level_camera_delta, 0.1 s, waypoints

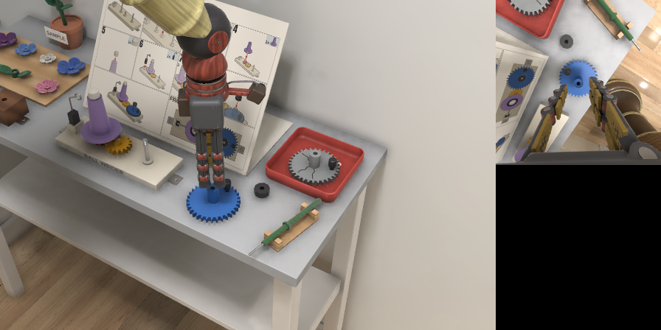R -63 782 839, 1 100 0, 1 0 -100, 41. Base. Camera 873, 0 68 73, 100 0 0

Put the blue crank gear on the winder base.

R499505499500499501500 B501500500
